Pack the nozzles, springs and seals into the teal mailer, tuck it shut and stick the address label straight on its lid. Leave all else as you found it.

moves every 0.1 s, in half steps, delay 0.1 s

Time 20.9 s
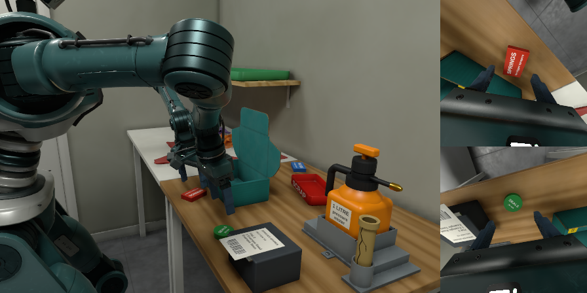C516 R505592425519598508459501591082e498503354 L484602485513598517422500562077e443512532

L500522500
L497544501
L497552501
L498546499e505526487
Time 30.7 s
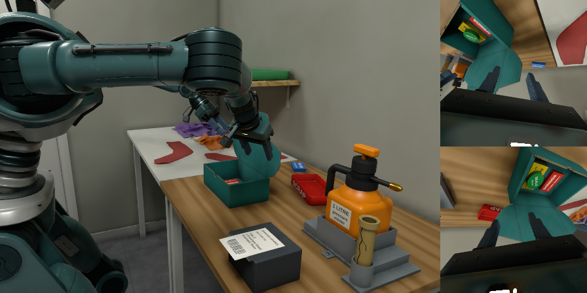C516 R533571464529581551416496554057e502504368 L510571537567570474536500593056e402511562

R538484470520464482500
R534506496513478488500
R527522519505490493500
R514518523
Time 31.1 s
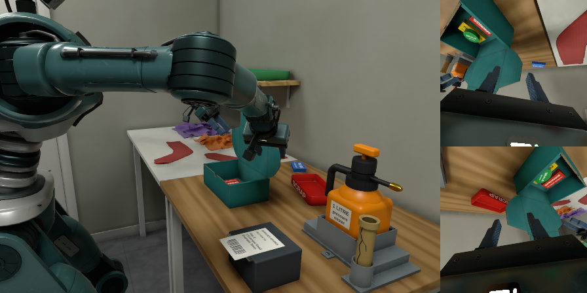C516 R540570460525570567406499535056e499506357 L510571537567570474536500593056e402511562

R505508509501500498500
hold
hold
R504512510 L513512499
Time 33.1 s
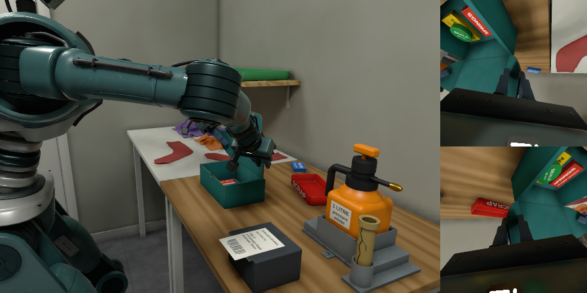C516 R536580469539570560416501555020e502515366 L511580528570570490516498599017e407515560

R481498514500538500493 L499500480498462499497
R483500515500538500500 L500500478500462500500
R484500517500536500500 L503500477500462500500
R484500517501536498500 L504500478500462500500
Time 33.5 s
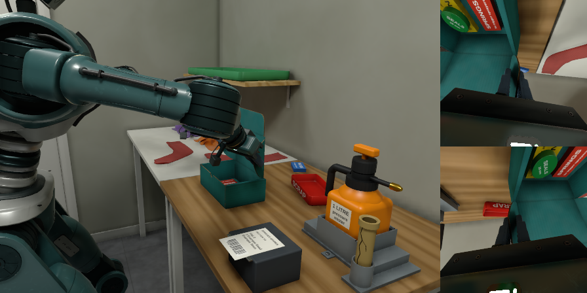C516 R532580471554570546435500576013e502522372 L511580524571570510488498599014e409521558

R487500516501536498487 L506500481500464500486
R492500514500534500500e499512551 L504500484501466498500
R496502511500530500500e498506547 L505500487501470498500
R499502504500520500500 L502500494500480500500
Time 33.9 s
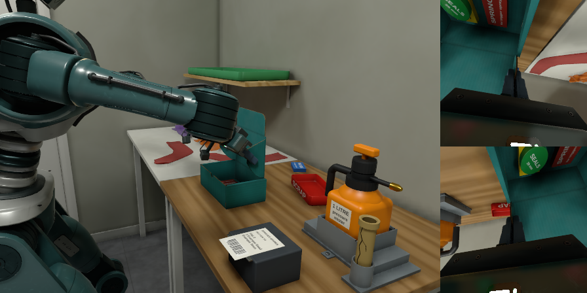C516 R530580475565569532456500590003e501526382 L512579520567569527463499593003e417526553

L501500498500492500500
hold
hold
hold
R496504499502502494500 L496502499505500493500
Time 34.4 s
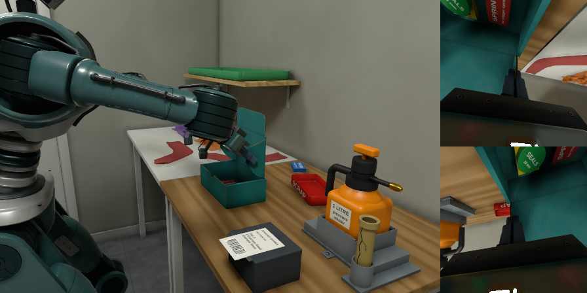C516 R530580475567569529461500592002e501526386 L512579520565569531458499591003e420528550

R491508494506502485500 L493506497508500486500
R488512493510502476500 L486510497512498477500e487520501
R486514492512500470500 L484512496515498469500
R486518492513500467500 L484516496516498465500
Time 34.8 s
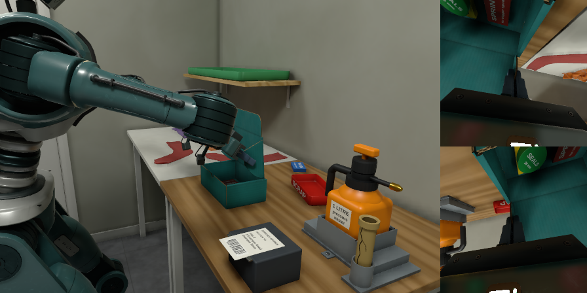C516 R528581474574560531461499592002e500530385 L511580519572560534457499591003e418530551

R486520492516502465500 L484516496517500464500
R486520492517502464500e484540507 L484518496517498464500
R488520493516502465500e483536510 L487518495516498465500e494540483
R491518494514502471500 L491516496514498471500
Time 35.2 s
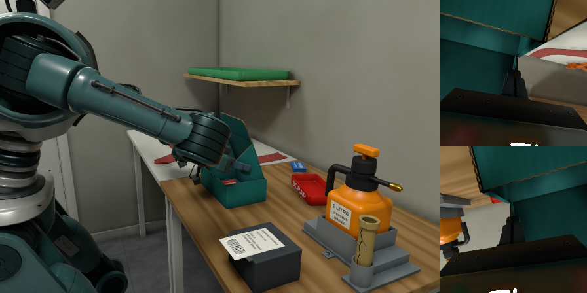C516 R525584473586535538461498592002e497538385 L507584518585535540458500591003e414540549

R493514495509502478500 L494512498511500478500
R497508497504500489500 L496506499507500488500
R498502499501500496500 L498502499501498496515
R500500500 L498500499
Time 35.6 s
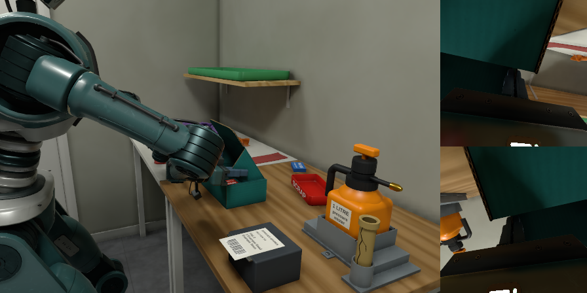C516 R523587472590517540460497592002e494544386 L506586517589517541458499591003e413545546

L494498498500498500520
L480496490
L463490485502502501506
L445480480505508509500e475482524
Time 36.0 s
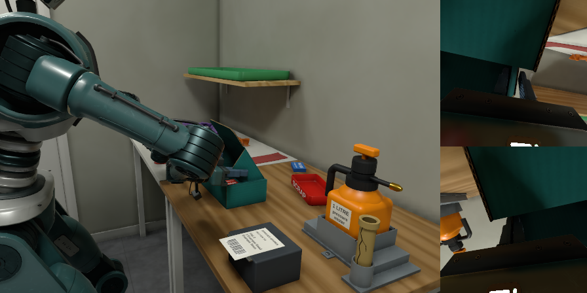C516 R523587472590517539461497592002e494544386 L504586516589517542457500590023e413546546

L438470484511516520503e467460540
L447458498517528533500e455432553
L463452511520536541504e448408559
L474448517523538546500
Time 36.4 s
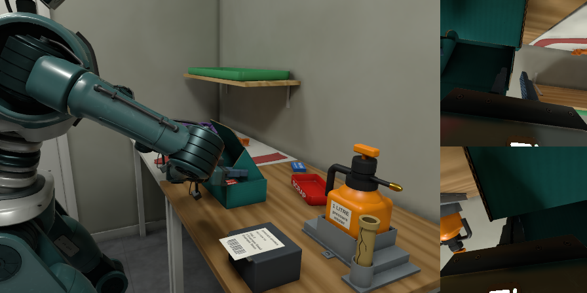C516 R523587472590517539461497592002e494544386 L492580513590527533469487594029e405538554

L477448519524540546504
L489448522524540546500
L503448525523538546505
L518450525521538543500
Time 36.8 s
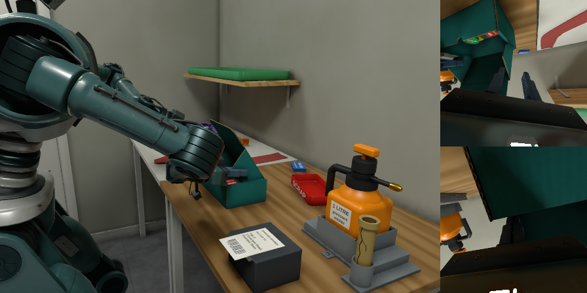C516 R523587472590517539461497592002e494544386 L487569518584552515505466594037e395516563

L528452526521536543506
L541450532521536543500e539406483
L551448533521536543506
L559446530521536543500
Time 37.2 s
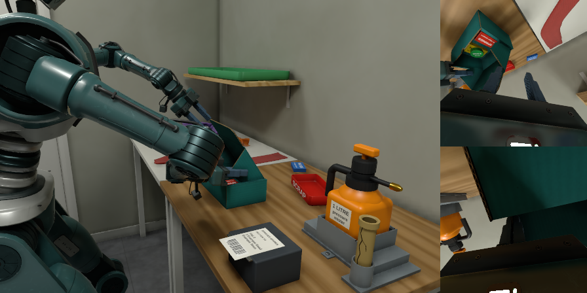C516 R523587472590517539461498592002e494544386 L493558524566575505541459581048e398496562

L561448520523538546500
L557462486520538542500
L550484445517534537500
L538506416516526530500
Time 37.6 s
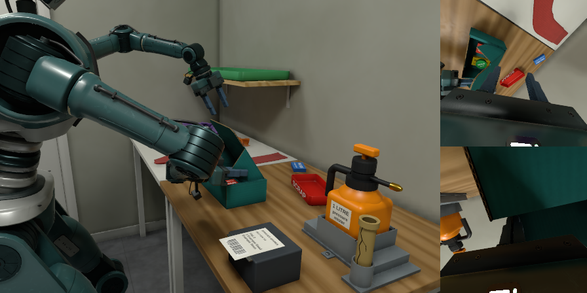C516 R523587472590517539461498592002e494544386 L506547527540592504573466560054e415484552

L528518403514520523503e588492425
L520520413510516517500e571496431
L515516431507512514500e553502444
L508512458505506509500
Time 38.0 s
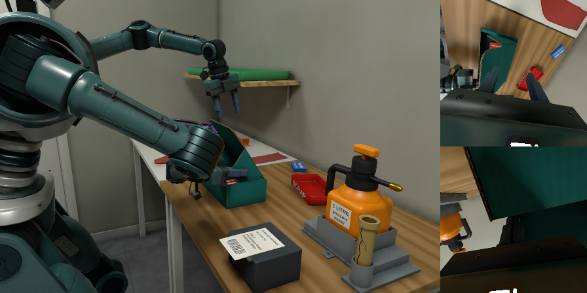C516 R523587472590517539461498592002e494544386 L513550508523597508587476543057e434483537

L504504480501502503500
L501500498
hold
hold
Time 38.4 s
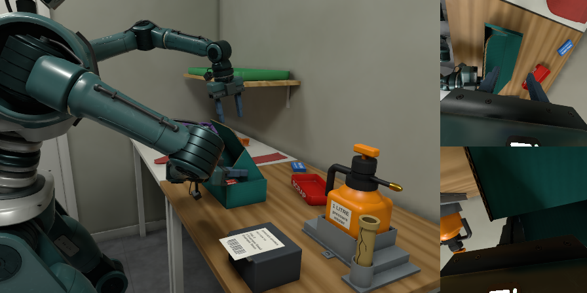C516 R523587472590517539461498592002e494544386 L514551503519598509589479541057e439483532

L493508497
L481518493500502500500
L474524490
L472524489
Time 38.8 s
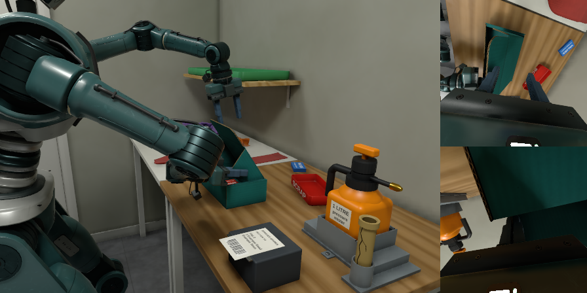C516 R523587472590517539461498592002e494544386 L513553502519598509589479540057e438484533

L474530490
L474540490
L480548492e501510503
L487550495
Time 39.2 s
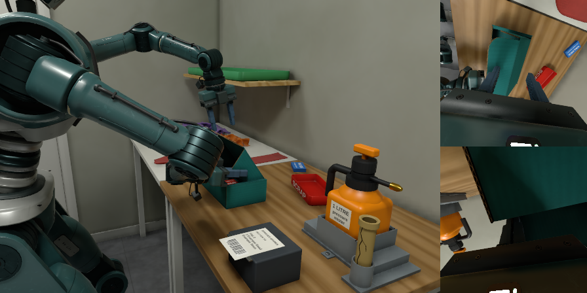C516 R523587472590516539460498592002e494544386 L507558499520598509589478540056e437485536

L496546499
L503544503
L510542506
L514540508500500500497
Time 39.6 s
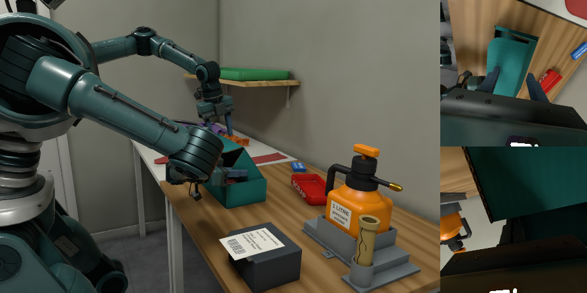C516 R523587472590516539460498592002e494544386 L506567499520598509589478540057e438488535

L516534509
L516526509502500501497
L516522509
L514518508500500500494
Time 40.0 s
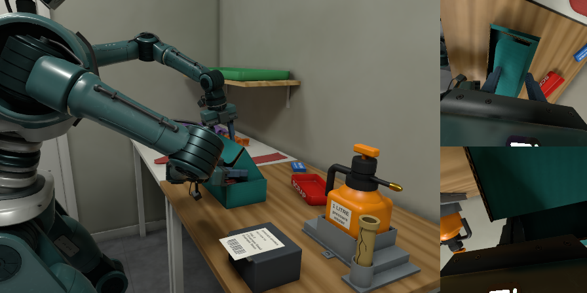C516 R523587472590517539461498592002e494544386 L509574500519598509589479540051e440493534

L512514507
L509510504501500498497
hold
L502506501
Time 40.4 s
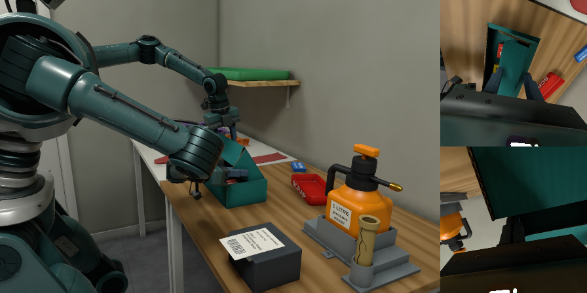C516 R523587472591517539461498592002e494544386 L511576502519598509589479540044e441495533

L502506501500500500494
hold
hold
hold
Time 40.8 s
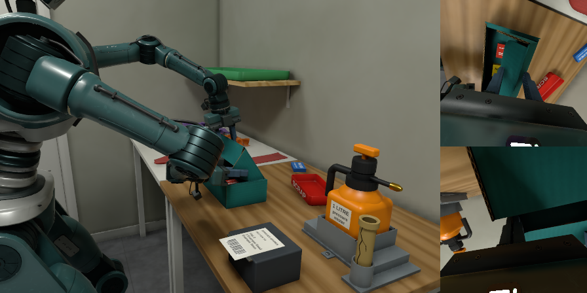C516 R523587472591517539461498592002e494544386 L512576502520598509589478540039e441495533

R499500497502500501511
R496500494502500501513
R478498485
R458494475498500499500e500502485
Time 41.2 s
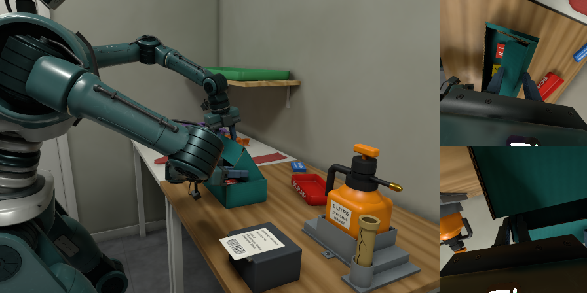C516 R522587471591517539461497592015e494544386 L512576502520598509589478540039e441495533

R446490452490498494500e502496473
R448488432478496489505e506488459 L498506499500500500500
R461488409464494483500e510474442 L494512498504500491500
R473488390451492478503e504474420 L488518497509498482500
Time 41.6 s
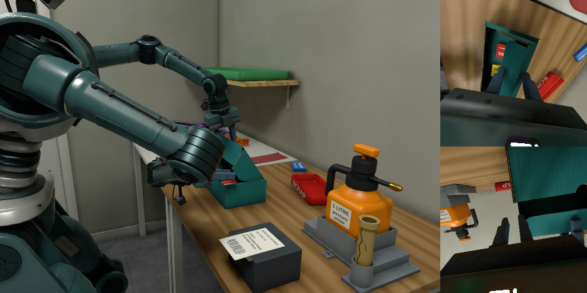C516 R511585459590517539459509591020e495543380 L512576501521597510589477539039e441495533

R478492383446492474500e485490393 L484528498514498471500
R479496382446490474503e469496380 L480536496517500462500
R479502382446490474500e458490380 L480542496519500458500e500520506
R478508383446492474500e450486383 L483542495517500457500e503550510
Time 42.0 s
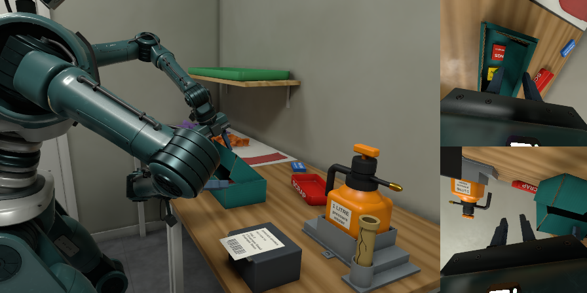C516 R506583434590516540458550576026e492540358 L508582500544588520580452535039e440493535

R476516383445492476500e440482387 L487540495516500461500e502570512
R473520384445490476503e434474396 L491534496513500468500e497574512
R476524383446490474500e433466409 L494520498501500498500e494534510
R481526387448492475500e443462428 L494504500488502530497e493484506
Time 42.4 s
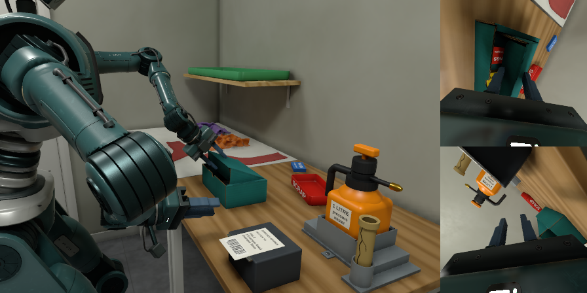C516 R501586409590515540467583545029e480535334 L505589499563572528566431529040e440505537

R492530391448492475500e450460441 L492496499482502545500
R505530401447490477500e458462455 L489498496481502548510
R514526417454492480500 L486502492480500546510
R516522439467494485500 L484504491482498540519
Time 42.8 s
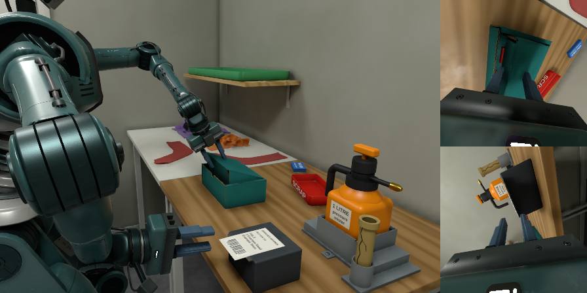C516 R500592387590514541482598507029e469527321 L503588498538591517584459535046e439500537

R511512468482498491500 L484512491485500531500
L484524491488500525510
R502500501 L487532495492500520500
L491536496494500515500
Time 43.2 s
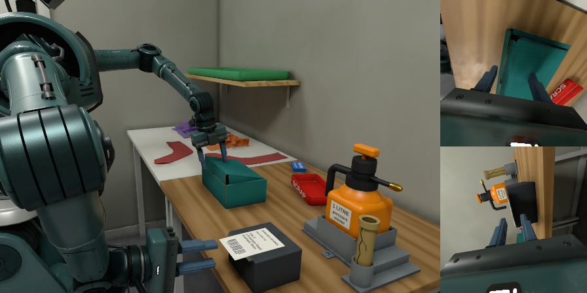C516 R502594381590513541488599495029e467524319 L500591497517598507591482538066e440502536

L494532498496500509500
L496524499497500507500
L497514501
L499504502
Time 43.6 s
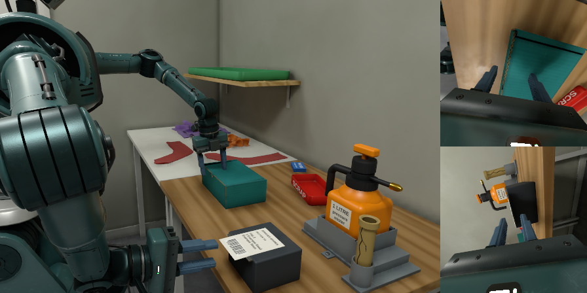C516 R502594381590513541487599496029e467524319 L500596496511599505592488538066e441506535

L501482503
L507454509501500503485
L525436529498500506500e497470503
L542438547497500507474
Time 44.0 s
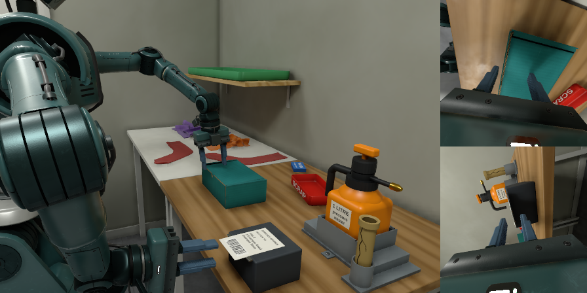C516 R502594381590513541487599496029e467524319 L501589498509599505592489538057e441505536

L552446558496500509500
L553456560496500511484
L546466551496500509500
L533476537498500506500
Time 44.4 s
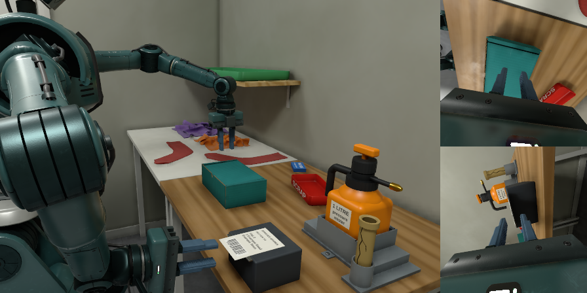C516 R502594381590513541487599496029e467524318 L511578510502600501592498539028e442502534

L518486520
hold
hold
hold
R512500507
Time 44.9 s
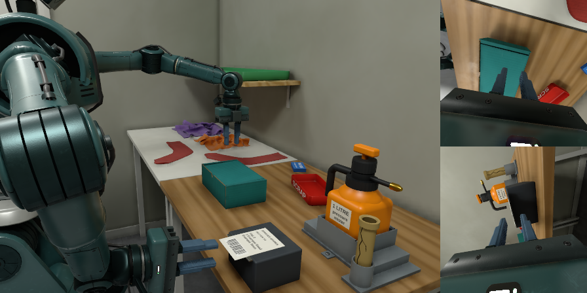C516 R502594381590513541487599496029e467524318 L515576514500600500592500539028e444503532

R525498512
R534496518
R536496519500500500489
R533498515
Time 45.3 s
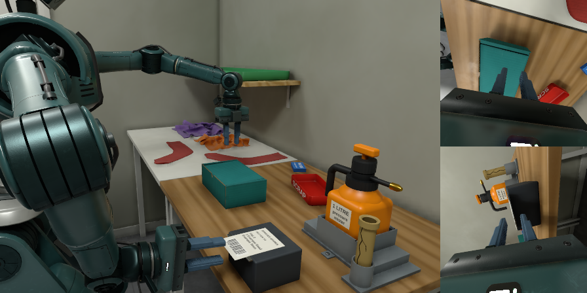C516 R506594383590513541487599496029e467524319 L515576514500600501592499539028e444503532

R523498512
R513498505
hold
hold
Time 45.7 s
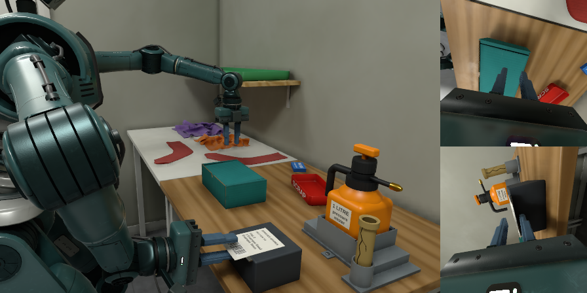C516 R512593386590513541487599496022e469525320 L515576514500600501592499539028e444503532

R498500499500500500482
hold
hold
hold
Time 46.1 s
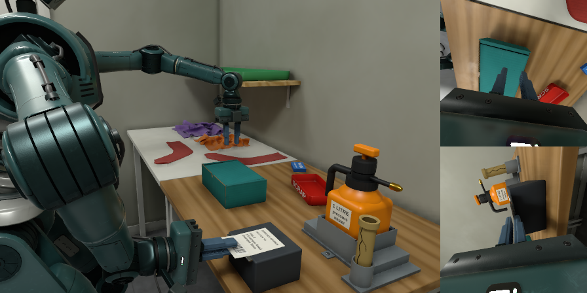C516 R512593386590513541487599496001e469525320 L515576514500600501592499539028e444503532

hold
hold
R506476502
R511450504
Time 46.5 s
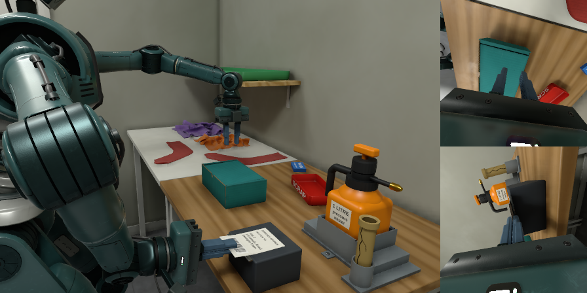C516 R512593386590513541487599496000e469525320 L515576514500600501592499539028e444503532

R515430506
R510424513
R507434542
R503452574499500502500
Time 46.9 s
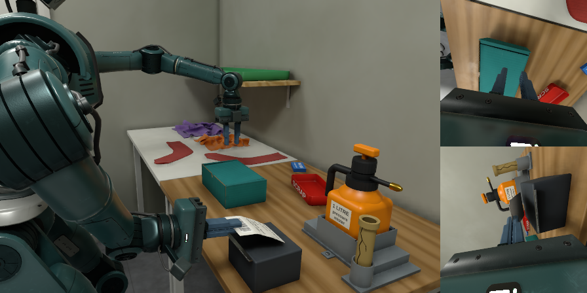C516 R514580387590513541487599496000e463516315 L515576514500600501592499539028e444503532

R498476601499500504500
R494494612499500504500e573560566
R491502619
R492502617497500503500
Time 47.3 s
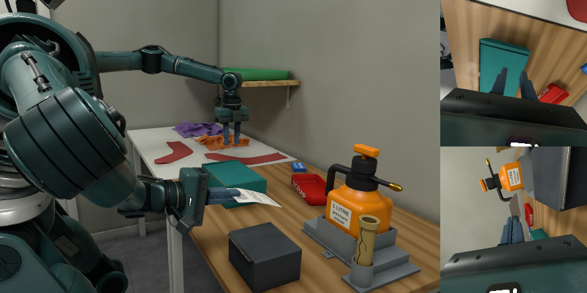C516 R514574407590516541485599495000e473523322 L515576514500600501592499539028e444503532

R490504617498502506500
R490504617e553560610
R492504617499500504500e544552615
R493502620499500504500e535544617
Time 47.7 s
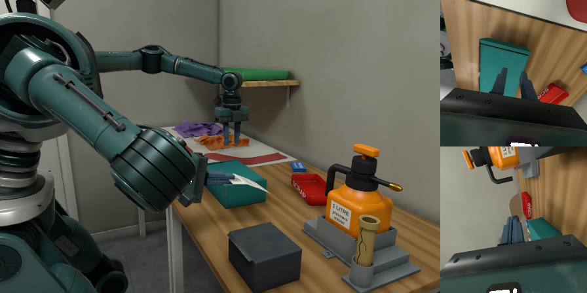C516 R512575432590519539482598493000e486538344 L515576514500600501592499539028e444503532

R491502619499500504500e524540617
R489502618499500504500e513534617
R490502617499500504500e504528614
R492502617499500504500e496522613
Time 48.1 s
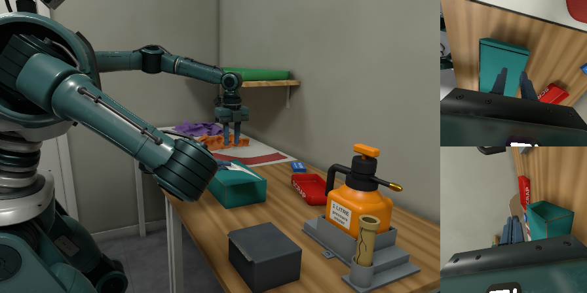C516 R510575458590522539480598492000e492546370 L515576514500600501592499539028e444503532

R492502617499500504500e490516610
R490502610499500504500e485510602
R492502589
R495502565499498502500
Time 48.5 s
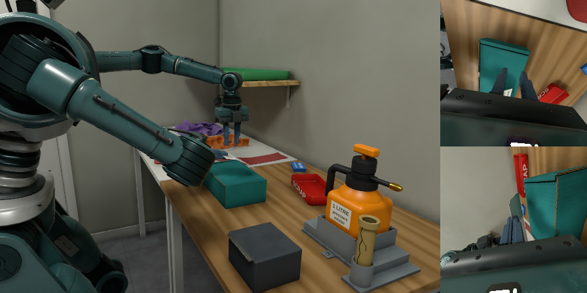C516 R508576482589525538477597491000e490550394 L515576514500600501592499539028e444503532

R497502535
hold
R500500500
hold
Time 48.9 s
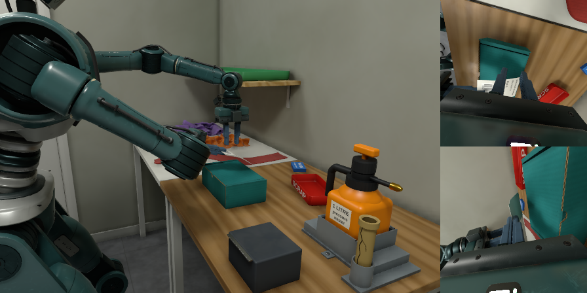C516 R507576492589526538476597490000e487551402 L515576514500600501592499539028e444503532

hold
hold
R499522497 L511512478501500498495
R495544496501500503500 L521524459501500498488
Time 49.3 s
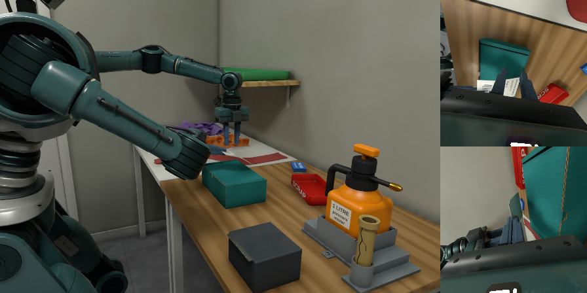C516 R507576491589525538476597490000e487551401 L515576514501600501592499539028e444503532

R490552494499500508500 L526530446501500498500e524512456
R488546493495500513500 L526532446501500496494
R489538496495500513500 L521538452
R493530495496500509500e496502499 L517546464501502498500
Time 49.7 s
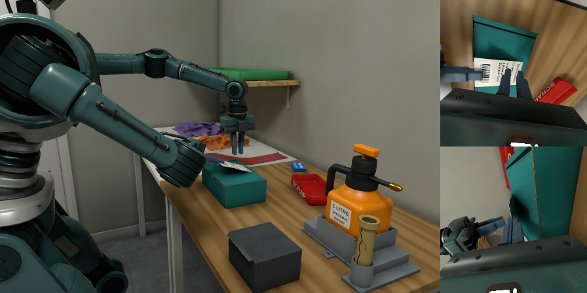C516 R505587490587532538470595488000e485555401 L520583502503600502592497539013e449506523

R494524498497500507500 L513546477
R496518499498500506500 L505542487
R498512499 L502534494
L501524498
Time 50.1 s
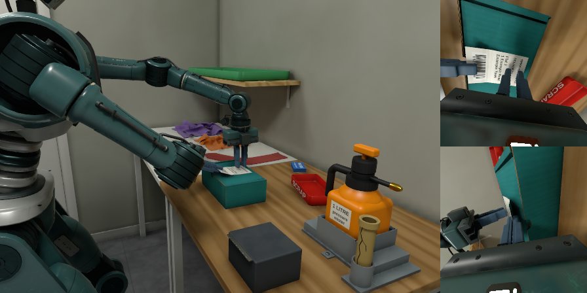C516 R504592490585537537466593487000e484555400 L522592498503600502592497538013e452513516

L500512500
R500500500
hold
hold
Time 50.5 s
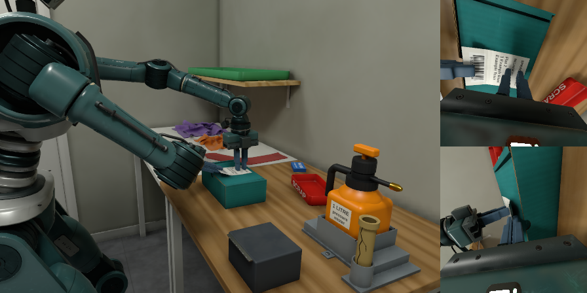C516 R504592490585537537466593487000e484556400 L522594498503600502592496538013e452515515

R500494500500500500514
R496488499
R481484493
R465482486500500500509 L499504502500500500504
